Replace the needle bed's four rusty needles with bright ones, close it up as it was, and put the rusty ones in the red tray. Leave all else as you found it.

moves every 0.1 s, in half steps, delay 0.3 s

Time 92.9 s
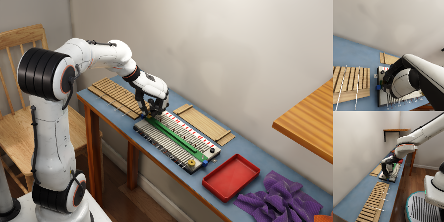C539 R498716520500600499594501534007t522551677i534581678m509578676r486557594l470556584e439611414

R499496502501584498500m499490495
R499498502499592497500m499488495
R499500502498600499500m499492496
R500500500497602501500
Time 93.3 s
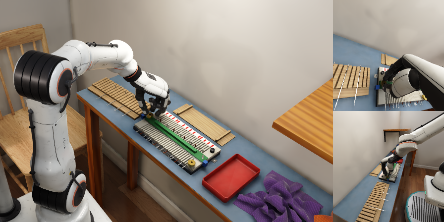C539 R498714520499600501599501517013t522552677i534581678m510592683r486557594l470556584e440612419

R500500500497606501500
R502500501497612501500
R501502503497614501500
R502502501499618502500
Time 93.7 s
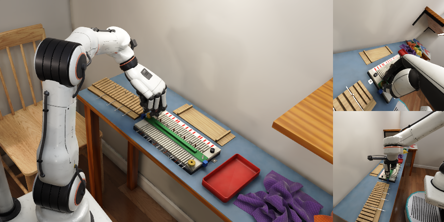C539 R498714521500600501583500444008t522552677i534581678m509582678r486557594l470556584e446617442

R500502500499618502500
R501500498501618503500
R503500499501616503500
R503498499501610503500
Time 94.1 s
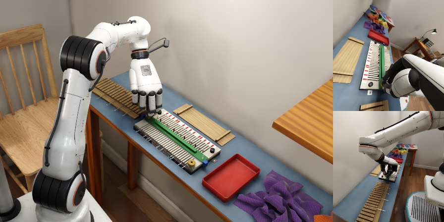C539 R498714521501600500510500400008t522552677i534581678m509582678r486557594l470556584e456627460

R501498498501596503500
R499496497501586503500
R501494498503550503500
R501496498504518502500
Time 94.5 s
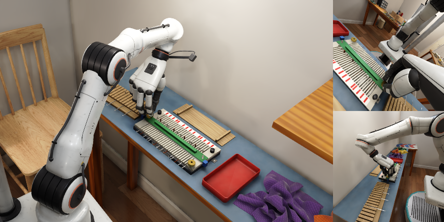C539 R498714521501600499432500427008t522552677i534581678m509582678r486557594l470556584e467631461

hold
R499498497
hold
R499508497
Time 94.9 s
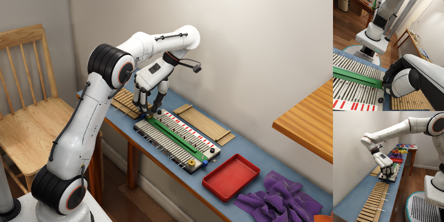C539 R498714521500600499412500452008t522552677i534581678m509582678r486557594l470556584e469630458

R499518497500494500500
R499514497500462500500
R501508498502426501500
R501508498501408498500t499500500
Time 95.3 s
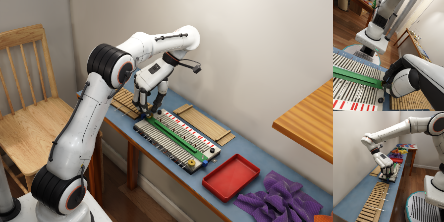C539 R498715521500600500413500451008t522552677i534581678m509582677r486557594l470556584e469630458

R499506497499398497500m500503503
R502506496497392497500m501504503
R502506496497390497500m501505504
R502506496499392497500t499500499m501506504
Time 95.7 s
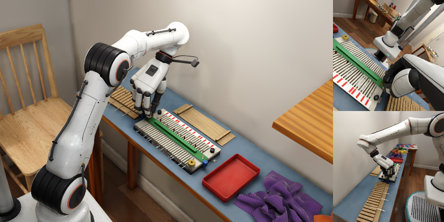C539 R498716521499600502452501412007t522552677i534581678m509579676r486557594l470556584e462630462

R502506496499390497500m501507505
R502506496499390497500m501508505
R501506498499390497500t499500500m501510506
R501506498501390498500m501511506
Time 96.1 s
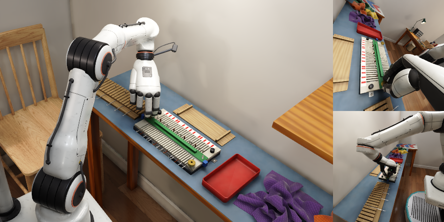C539 R497716521499600501532501405006t521551677i534581678m509577676r486557594l470556584e451622454

R501506498501390498500m501512506
R501506498501394498500t501500500m501512506
R499508497503398499500m501513506
R500508496503408499500m501513506
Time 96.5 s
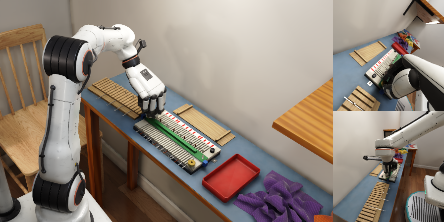C539 R498716521499600500591501459006t521551676i534581678m509577676r486557594l470556584e443614433

R500508496503424499500m501514506
R501510498502434501500m501514506
R501510498504440502500m501514506
R502510496504450502500m501514507
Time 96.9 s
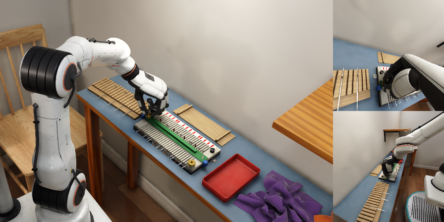C539 R498715520500600499597500524007t521551676i534581678m509579677r486557594l470556584e440611417

R502510496502460501500m501514507
R501512498501466503500
R501512498501466503500m501514506
R501514498501466503500
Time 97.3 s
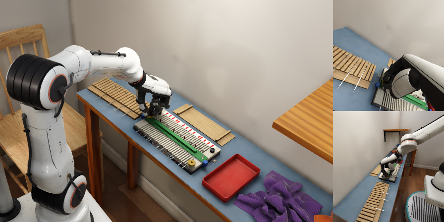C539 R498715520501600499574500567008t521551676i534581678m509581677r486557594l470556584e437612408

R501514498501466503500
R501512498501474503500
hold
hold
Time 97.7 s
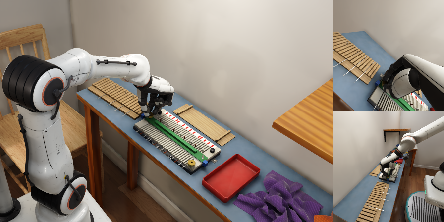C539 R498715520501600500557500582008t522551676i534581678m509581678r486557594l470556584e436612407

R500512500499500502500
hold
Rt500494500i500506500m501521505
R499512497t500489500i500511500m500527504
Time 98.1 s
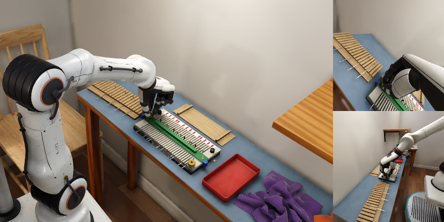C539 R498715520501600500547499588008t522551676i534581678m509581678r486557594l470556584e436612408

Rm500528504
Rm499501497
Rm500488496
Rm500486496
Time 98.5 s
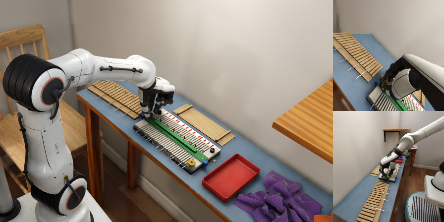C539 R498717520500600500547500588030t521544676i534589678m509603682r486557594l470556584e436612408

R501502498
R501506498
R501510498m500499500
R501510498
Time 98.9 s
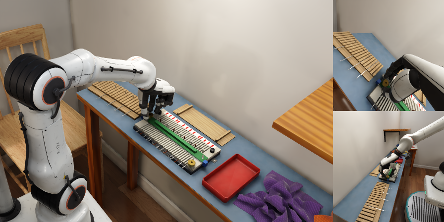C539 R498717520500600500547500588031t521540676i534592678m509594678r486557594l470556584e436612409

R500506500
R500502500
hold
hold
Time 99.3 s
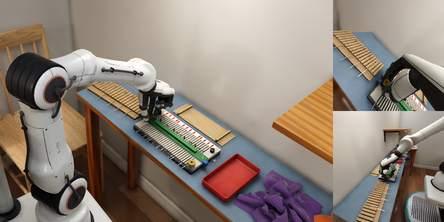C539 R498719520500600500547500588030t521540676i534592678m509593678r486557594l470556584e437611409

Rt500503500i500495500m500496500
hold
Rt500503500i500495500m500496500
Rt500503500i500495500m500496500
Rt500503500i500499500m500496500
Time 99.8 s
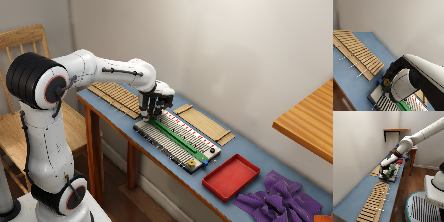C539 R498719520500600500547500588027t522542676i534590678m509591678r486557594l470556584e437611409

Rt500503500m500495500
Rt500499500m500495500
R501500498500498500500t500501499i499496499m500499499
R501500498500486500500t500506498i499494498m500498498r500500497l500500498
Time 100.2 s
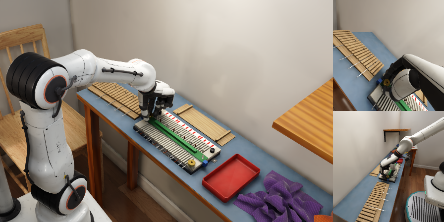C539 R498719520500600500547500588020t522545676i534587678m509586678r486557594l470556584e437611409

R499498497500472500500t500509498i499493498m500497498r500500496l501500496
R499496497500468500500r500500496l501501496
R502494496499464502500t501508498m499496498r500500496l501501496
R501490498501458503500t501509498i499493498m499495498r500500496l501501497
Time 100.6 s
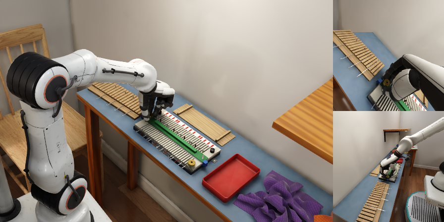C539 R498719520500600500540500591018t522546676i534586678m509585677r486557592l470556583e437611410

R499478497502468501500r500500496l500501497
R496468494502488501500t501509498i499492498r500501496l500501497
R490474489500512500500t502510497r500501496l500501497
R486490483499530502500r499501496l500501497
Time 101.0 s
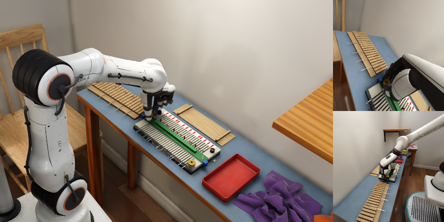C539 R498718520500600500514500599017t521547676i534586678m508584677r486557587l470557578e439611413

R484498482499538502500
R485500485500538500500i498493498r499501497l500501497
R484500487499534497500
R484500487499534497500
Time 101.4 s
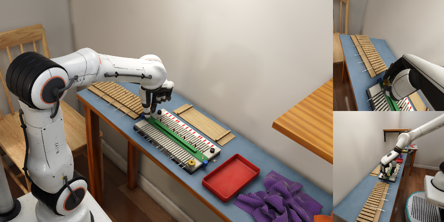C539 R496714518499600500526500597016t522547676i534585678m508584677r486558582l469559575e435612407

R487500485500534500500r500502499
R487500485500534500500
R485500485498534499500
R484500487498534499500
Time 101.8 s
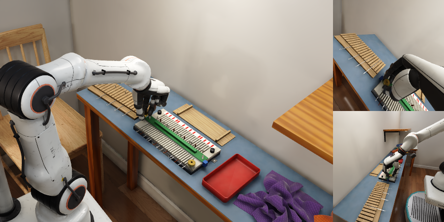C539 R493714515500600500548500588016t522547676i534586678m508583677r486558580l469559572e432612401

R488512488498532499500
R491522490498526499500
R494528493500514500500
R497528497t500510497i499492497m500497499r500502499
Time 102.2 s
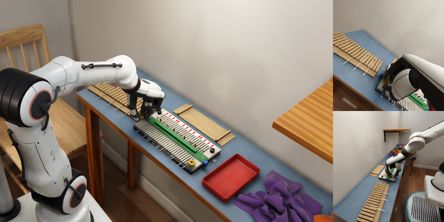C539 R489715512500600500571500570016t522547676i534586678m508583677r486560580l469559572e432613396

R498518499498500499500
hold
hold
R501502498
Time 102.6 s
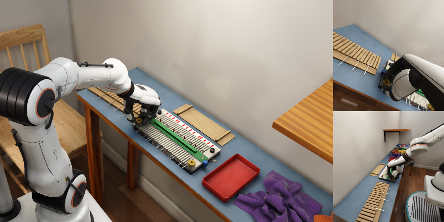C539 R488720511500600500578500563016t521546676i534585678m508584677r486561579l469559572e434613398

Rt502509498i499494499m500498500
Rt501503500i499498500m500499500
Rt500499500i500501500m500501500
Ri500502500
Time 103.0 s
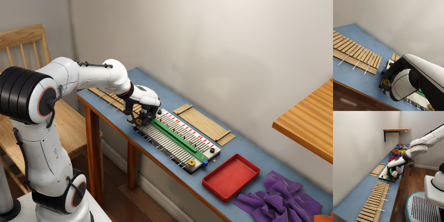C539 R488721511500600500577500563016t521546676i534585678m508584677r486561579l469559572e434613398

R501502498t500499500i500503500m500502500
R501490498t500499500i500504500m500503500
R501478498t500497500i500505500m500504500
R501474498
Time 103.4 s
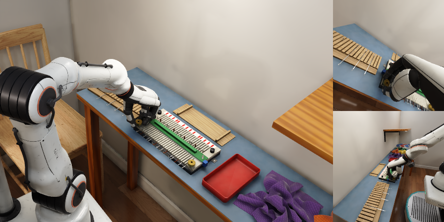C539 R488721511500600500577500563020t520544676i534585678m508585677r486561579l469559572e434613398

R500478500t501499500i500503500m500504500r500499502l500499502
R501488498t501500500r500497509l501497508
R501496498t501500500m500503500r500498506l500498505
Rr500496506l501497505
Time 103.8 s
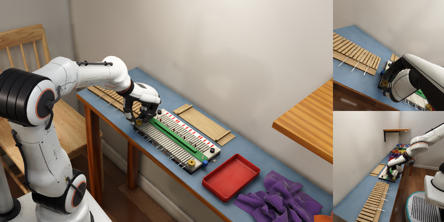C539 R488717511500600500577500563027t520541676i534590677m508589677r486561579l469559572e433613396

Rr500497505l501498504
hold
hold
R500500500r500500502l501500502
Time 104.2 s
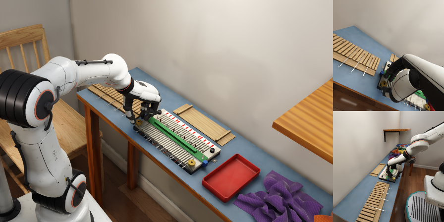C539 R488716511500600500577500563029t521541676i534592678m508592677r486557587l469556579e433613396

R502500501r500501502l500500502
Rr500501502
Rr500501502l500501502
hold
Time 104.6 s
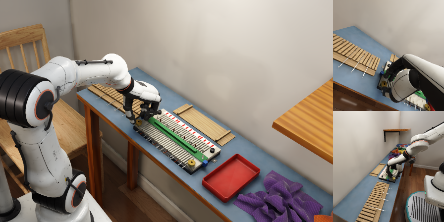C539 R488716511500600500577500563029t521541676i534592678m508592677r486556591l470555583e433613396

hold
R532498481503498499500t500504500i500497500m501496500
R566498463503496497500
R591498452504496495500i500496500
R599496447504494495500t500503500i500496500m500496500
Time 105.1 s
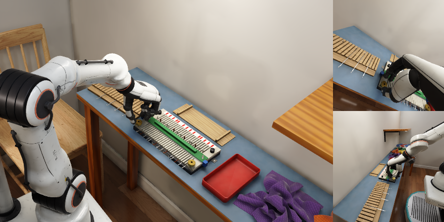C539 R489716511500600500577500564029t521541676i534591678m508592677r486557594l470556585e432613396

R597496446504494495500t500499500i500501500m500501500
R589496451505496493500t500503500i499500500m499499500r499500499l500500499
R580498456505496493500t500502500i500498500m500498500r499500500l501500500
R571498461502496494500t500503499i500498500m500498500r500500499l500500499
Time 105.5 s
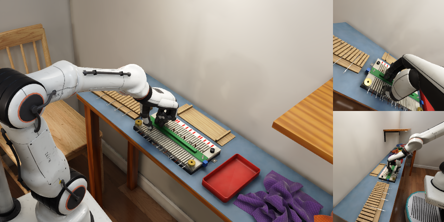C539 R509715500502600503574496567019t521546676i534587678m509587677r486557594l470556585e427613398

R554498471502498494500t501507498i500496499m500496499r500501496l501501497
R526498485t500499500i500501500m500501500r500500501l501500500
Rt500502500i500499500m500499500r500500501l501500500
Rt500505499i499498499m500498499r500501497l500500498
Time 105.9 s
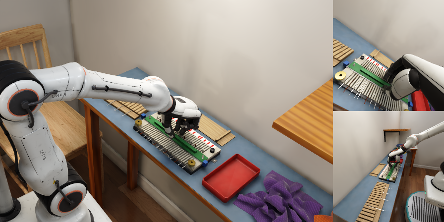C539 R525715492505600506572492569016t522548676i534586678m509586677r486557593l470556584e427613403

Rt501509498i499495499m500495499r500500496l501500496
Rt499497501i500501501m500501501r500500502l500500502
Rt499496501i501502501m500501501r500499504l500499503
R498500499t499492502i501503501m500503501r500500503
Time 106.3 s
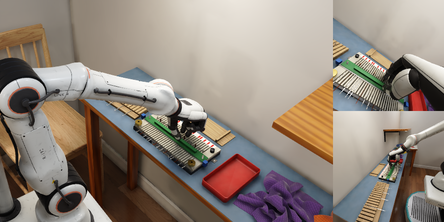C539 R527715491506600506572491569009t522553675i533584677m509584677r486558591l470556582e427613403

Rr500500501l500500501
hold
hold
R501512498
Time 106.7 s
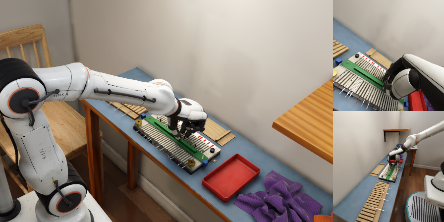C539 R527715491507600506572491569014t521549676i534585678m509584677r486557593l470555584e427613403

R501522498
R501524498
R500518500
R498510499
